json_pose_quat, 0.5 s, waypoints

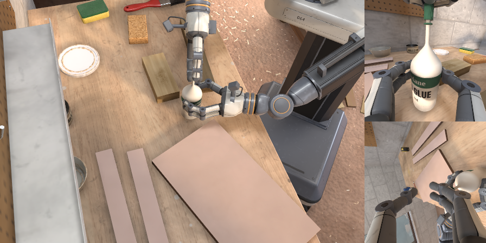R 574 -320 1084, 72 38 -59, -52 -27 -81, 23, tips 0 -24 146, 12 16 146, -12 17 146. L 554 -336 957, 32 -94 -8, -95 -32 -2, 42, tips 0 31 144, 12 -28 146, -12 -28 146. Camera 1106 -106 1780, -49 -22 -85, -47 88 5
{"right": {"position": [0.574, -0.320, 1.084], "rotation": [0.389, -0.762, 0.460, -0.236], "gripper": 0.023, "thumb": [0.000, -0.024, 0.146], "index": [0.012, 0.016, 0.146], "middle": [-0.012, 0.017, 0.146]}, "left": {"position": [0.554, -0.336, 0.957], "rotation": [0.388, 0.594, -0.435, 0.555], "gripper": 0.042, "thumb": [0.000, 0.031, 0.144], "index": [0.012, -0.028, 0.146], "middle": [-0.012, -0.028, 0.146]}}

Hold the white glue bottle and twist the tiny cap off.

{"right": {"position": [0.576, -0.322, 1.099], "rotation": [0.406, -0.751, 0.467, -0.230], "gripper": 0.093, "thumb": [0.000, -0.043, 0.146], "index": [0.012, 0.070, 0.141], "middle": [-0.012, 0.068, 0.141]}, "left": {"rotation": [0.386, 0.593, -0.437, 0.555], "gripper": 0.028, "thumb": [0.000, -0.001, 0.132], "index": [0.012, 0.000, 0.136], "middle": [-0.012, -0.003, 0.138]}}
